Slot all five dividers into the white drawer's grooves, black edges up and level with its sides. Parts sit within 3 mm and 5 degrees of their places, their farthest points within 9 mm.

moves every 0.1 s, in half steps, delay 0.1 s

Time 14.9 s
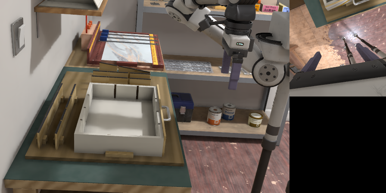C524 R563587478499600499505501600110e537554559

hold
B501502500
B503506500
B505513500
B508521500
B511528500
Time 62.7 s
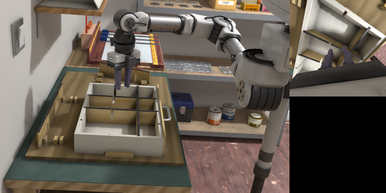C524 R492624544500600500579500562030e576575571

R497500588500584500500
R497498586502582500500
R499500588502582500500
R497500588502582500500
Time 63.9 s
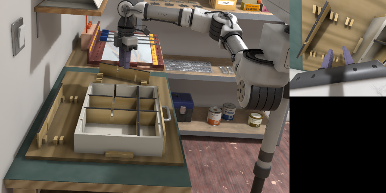C524 R491625597499600500546500411030e576572570

R497500586502580500500
R498504580502576500500
R497516566502564500500
R498526552502550500500
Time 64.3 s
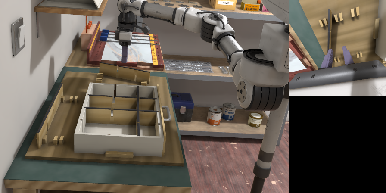C524 R491625614500600499491499400030e568574568

R497526534502532500500
R500520520500518500500
R499510508
hold
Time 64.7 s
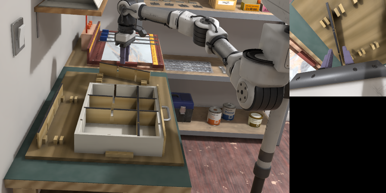C524 R491630622500600500465500406030e562577568

hold
hold
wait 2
R500498500
hold
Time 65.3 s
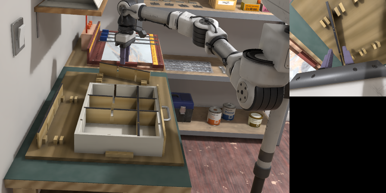C524 R491630622500600500465500406030e562578568

hold
hold
R500514498
R500532498
R502562498
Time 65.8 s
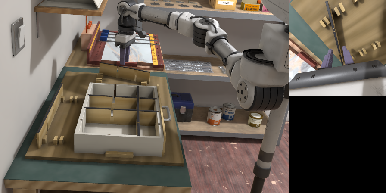C524 R490631622500600500465500406030e562578568

R504578498
R502572498
R500548498
R500522498
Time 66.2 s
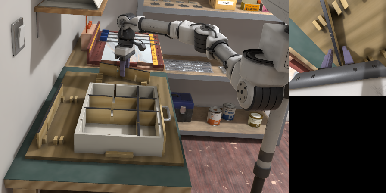C524 R491645621500600500465500406030e564584569

hold
hold
hold
R500500502500500500470
hold
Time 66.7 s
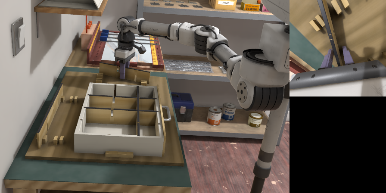C524 R491647621500600500465500406030e565585570

R500500500
hold
hold
hold
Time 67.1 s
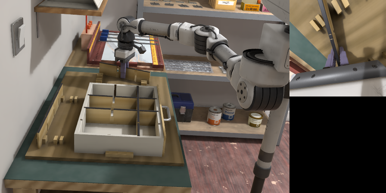C524 R491647621500600500465500406007e564585570

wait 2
R500496500
R500488500
R500466500
R500440500
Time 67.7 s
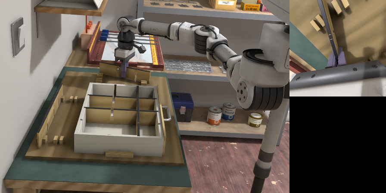C524 R491646621500600500465500406005e564585570

R500416498
R498402496
R499408486
R500428470500498500500
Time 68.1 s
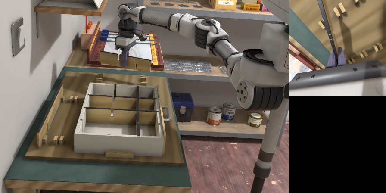C524 R491631621500600500465500406005e563578568

R502456444500496500500
R502480416498492500500
R504494392498490500500
R504500376498490498500
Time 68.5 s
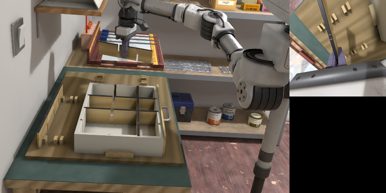C524 R491620611499600500468500405005e570570568

R504502366498490500500
R502504364498488500500
R505504362498488500500e526502504
R505502362498488498500e512508505
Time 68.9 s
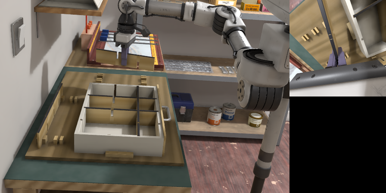C524 R491620585499600500475500403005e580565568

R505500362498490500500
R502500364498490500500
R503502362498488500500e482508501
R503502362498488500500e470518502
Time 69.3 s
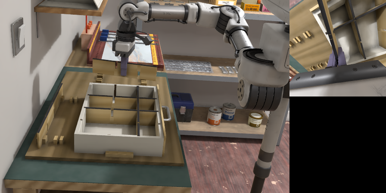C524 R492620558499600501482500402005e581565568

R503502362498488500500e462510497
R502500364498488500500e453492488
R502498364498488500500e443484482
R504500364498488500500e433500483
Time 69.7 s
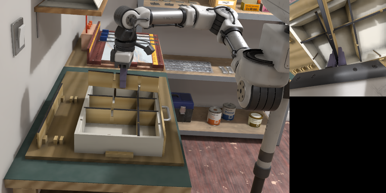C524 R492620531499600500491500400005e574566567

R504504370500490500500e425520486
R503512382500490500500e425518482
R501522404498492500500e436508477
R503538430498494498500e451508482
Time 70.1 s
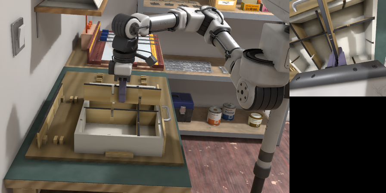C524 R493621505499600500498500400005e560567564

R503540456e469514492
R502534480500498500500
R500518494
R500508500
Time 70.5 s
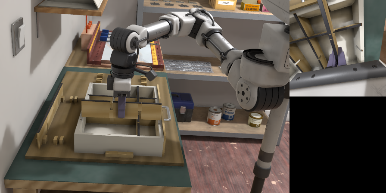C524 R493628494500600500501500400005e552569561

hold
hold
R500498500
hold
R498500500500500502500
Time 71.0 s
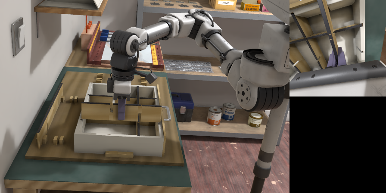C524 R493629494500600500502500400005e552569561

R496504502
R496510502
R498516502
R500530500
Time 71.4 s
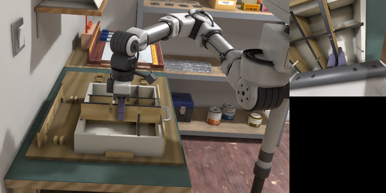C524 R492630494499600500502500400005e552570561

R502542500
R502550500
R500550500
R500550500
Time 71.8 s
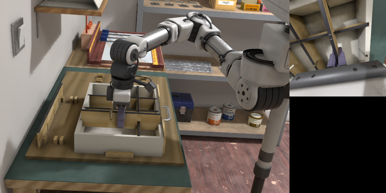C524 R492637494499600500502500400005e551573562

R500548500
R500534500
R500518502
R500512502
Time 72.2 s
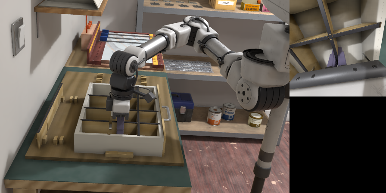C524 R492644494499600500502500400005e550576562

R500506502
R500504500
hold
hold
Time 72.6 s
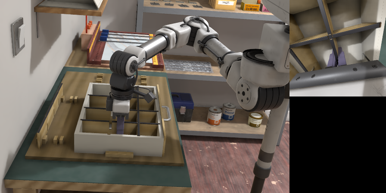C524 R492644494499600500502500400005e550576562

R500504502500500500525
hold
hold
hold
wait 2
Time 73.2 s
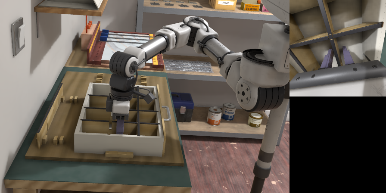C524 R492645494499600500502500400030e550576562

R500494500
R500482498
R500458498
R498428500
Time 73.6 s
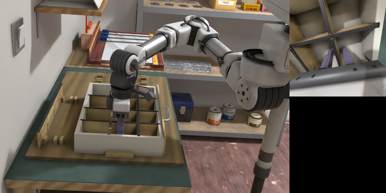C524 R492643494499600500502500400030e550575562

R496414502500498500500
R492420503500494500500
R479444506502484500500
R461470515504468500500
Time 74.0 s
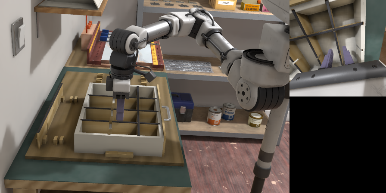C524 R491627495499600500504500400030e552569561

R438490525504452500500
R417500534504436500500
R401502540506424500500
R392500544508416501500
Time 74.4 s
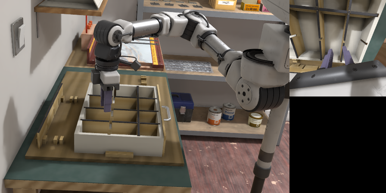C524 R478624500498600502540503408030e547570559

R390500544510414499500
R390500546510414499500
R390500544510414497500
R392502544510416497500
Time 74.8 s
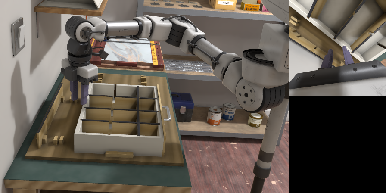C524 R456624509497600507584506446030e535574552

R403508539510424497500
R419520534508438499500
R442526526506454498500
R463524515504472498500
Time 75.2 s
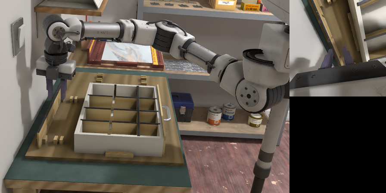C524 R439627517496599511600504492030e525577543

R479514506502486500500
hold
hold
hold
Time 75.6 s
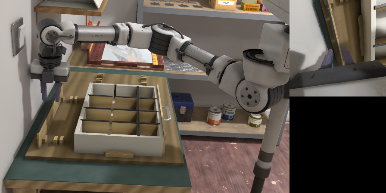C524 R435630518496599512600504502030e522579541

R500514502
R500532504
R497560508
R497578510
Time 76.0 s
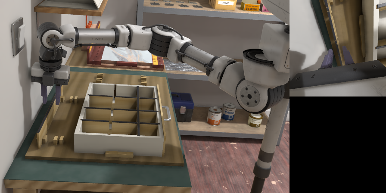C524 R435634519496599512600504502030e522581541

R499572508
R500548504500498500500
R500522502
hold
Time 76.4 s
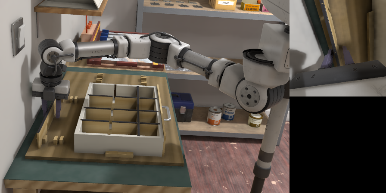C524 R435646520496599512600504502030e522587542

hold
hold
R500498500500500500470
hold
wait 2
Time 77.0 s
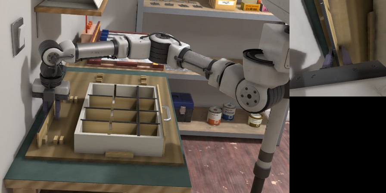C524 R435646520496599512600504503017e522588543

hold
hold
R498496500
R498488500
R498468500500500500500
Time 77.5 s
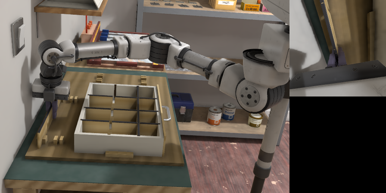C524 R435646520496599512600504502005e522587542

R498440498
R500416498
R502402500500502500500
R514410501500508500500
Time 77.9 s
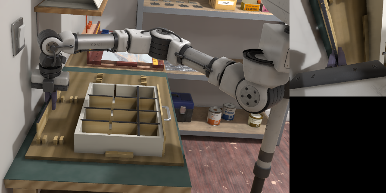C524 R435636520496599512600504502005e522582542

R530430500500520500500
R558456502500536500500
R586480505498552498500
R610494504498568498500
